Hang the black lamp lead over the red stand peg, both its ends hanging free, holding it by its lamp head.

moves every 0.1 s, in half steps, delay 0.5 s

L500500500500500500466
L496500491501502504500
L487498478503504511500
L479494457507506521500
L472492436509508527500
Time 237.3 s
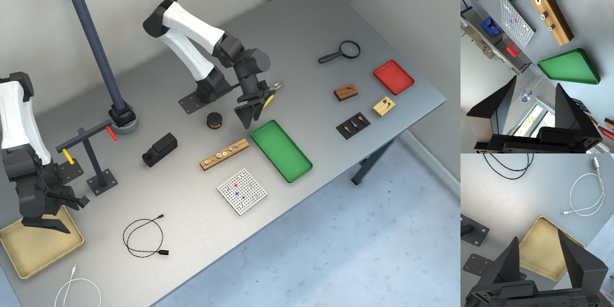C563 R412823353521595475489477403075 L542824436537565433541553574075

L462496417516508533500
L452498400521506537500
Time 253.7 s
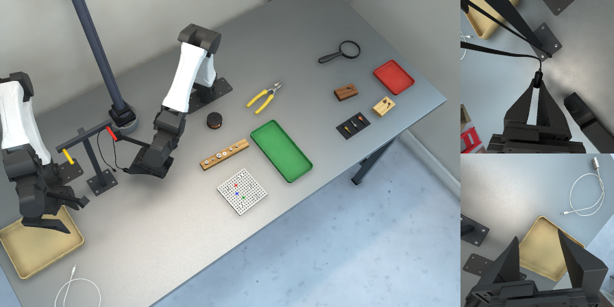C563 R412823353521595475489477403075 L450834398456587478516532593013

hold
hold
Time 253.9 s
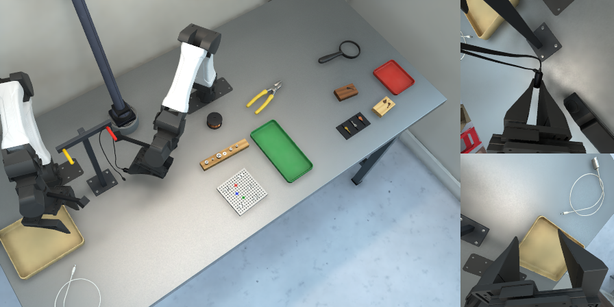C563 R412823353521595475489477403075 L450834398456587478516532593013

hold
hold
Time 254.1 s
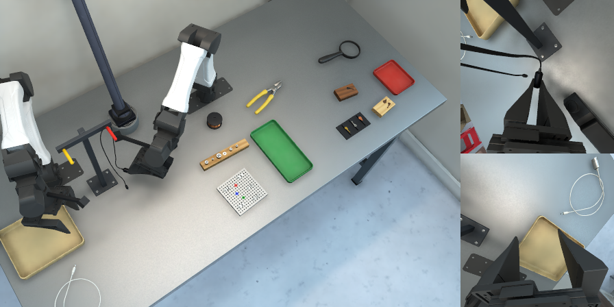C563 R412823353521595475489477403075 L450834398456587478516532593013

hold
hold
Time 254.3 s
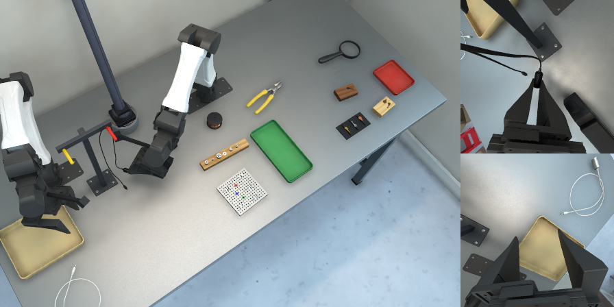C563 R412823353521595475489477403075 L450834398456587478516532593013

hold
hold
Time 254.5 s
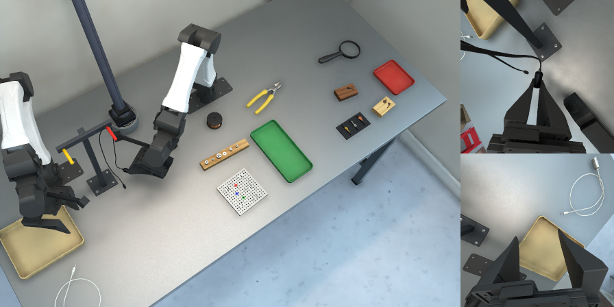C563 R412823353521595475489477403075 L450834398456587478516532593013

hold
L499514502
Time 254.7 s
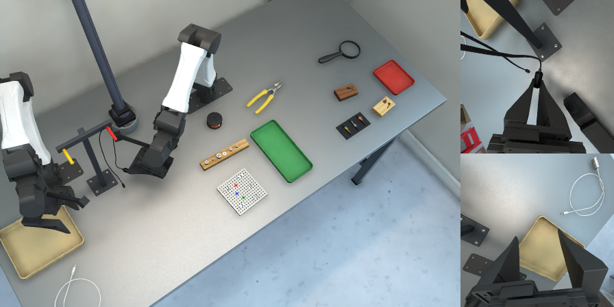C563 R412823353521595475489477403075 L450834398456587478516532593013

L499520502
L497522503
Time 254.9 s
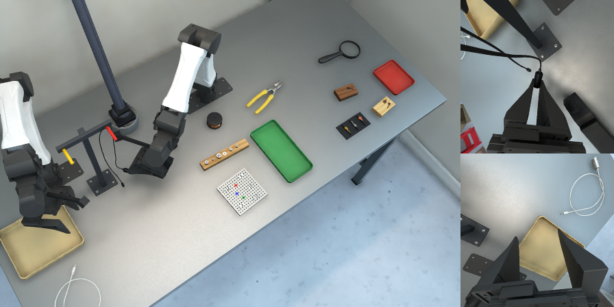C563 R412823353521595475489477403075 L450834398456587478516532593013

L497516503502502501532
hold
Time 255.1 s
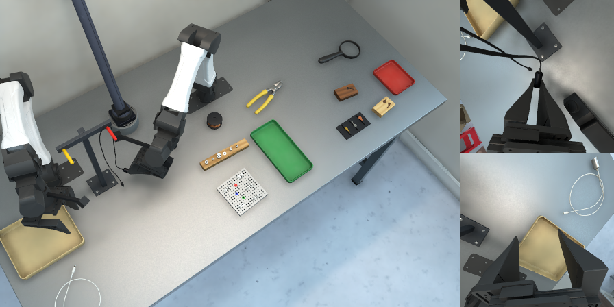C563 R412823353521595475489477403075 L450834398456587478516532593013

hold
hold
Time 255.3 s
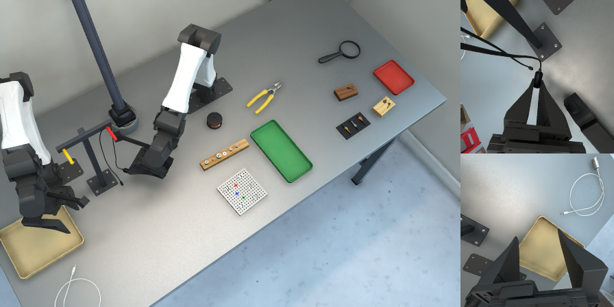C563 R412823353521595475489477403075 L450835398456587478516532593013

hold
L509498506
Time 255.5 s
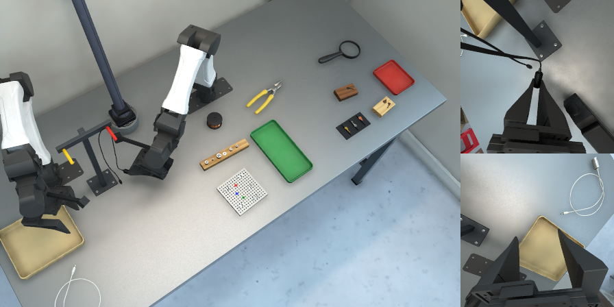C563 R412823353521595475489477403075 L450836398456587478516532593026

L518488509
L531474515502500499500
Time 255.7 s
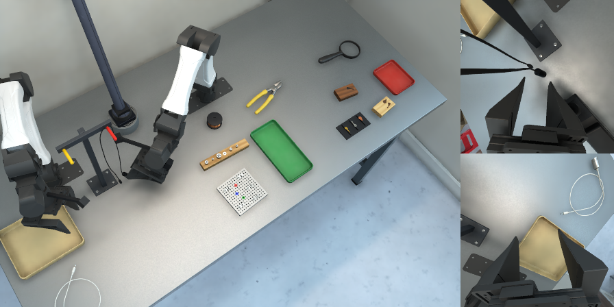C563 R412823353521595475489477403075 L450836398456587478516532593045

L543460518
L549448519498498499500
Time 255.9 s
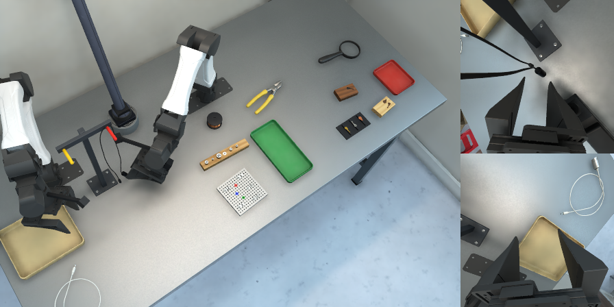C563 R412823353521595475489477403075 L450836398456587478516532593045

L551442518
L547446517496498501500
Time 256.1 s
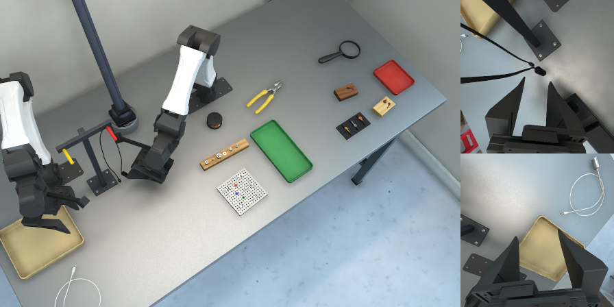C563 R412823353521595475489477403075 L451836399456587479516531594045

L543454516
L532464513498498501500
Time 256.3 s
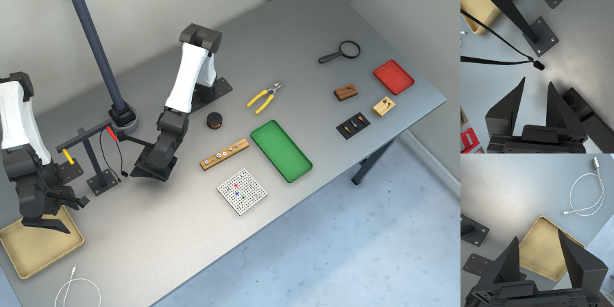C563 R412823353521595475489477403075 L455834400457588479517530594045

L521472508
L511482505
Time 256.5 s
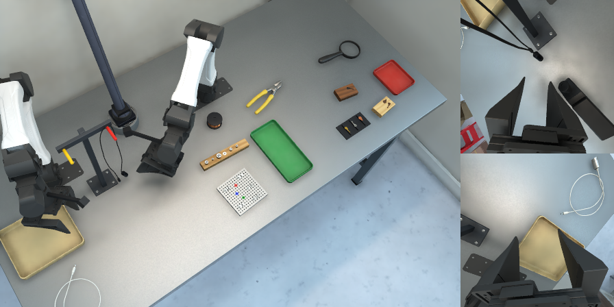C563 R412823353521595475489477403075 L461828402458588478516531594045

hold
hold
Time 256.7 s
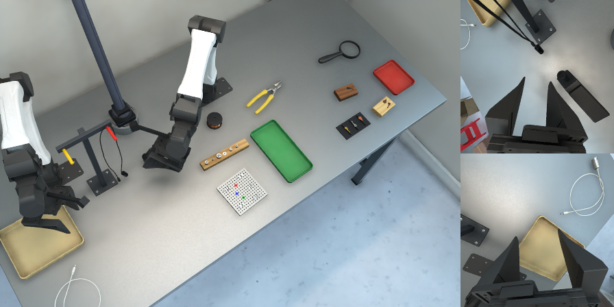C563 R412823353521595475489477403075 L464825403458588477515532594045

hold
hold
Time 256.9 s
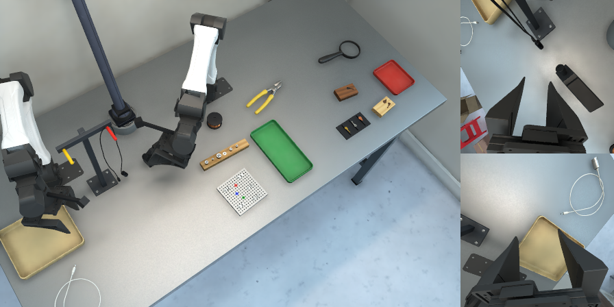C563 R412823353521595475489477403075 L467822405458588477514532594045

hold
hold
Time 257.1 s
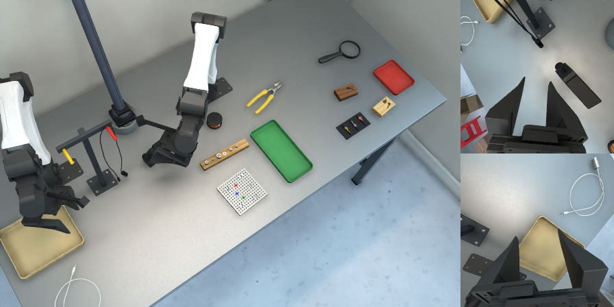C563 R412823353521595475489477403075 L468821405458588477514532594045

hold
hold
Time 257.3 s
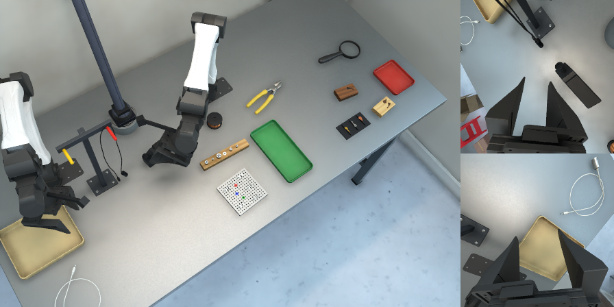C563 R412823353521595475489477403075 L468821405458588477514532594045

hold
hold
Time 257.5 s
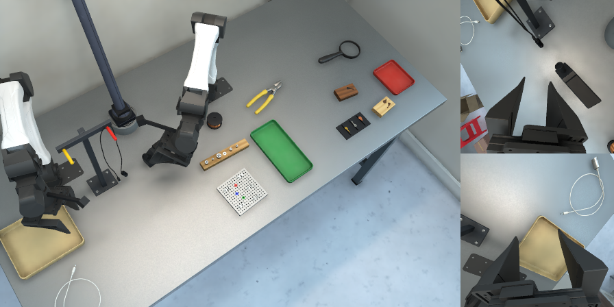C563 R412823353521595475489477403075 L468821405458588477514532594045

hold
hold
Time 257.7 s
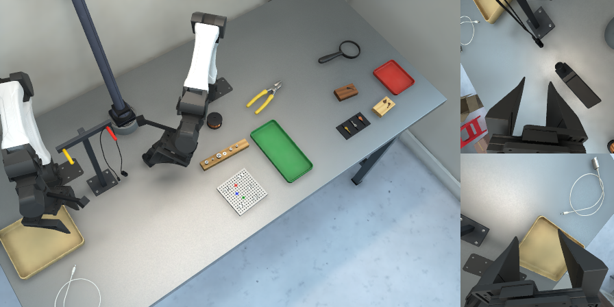C563 R412823353521595475489477403075 L468821405458588477514532594045

hold
hold
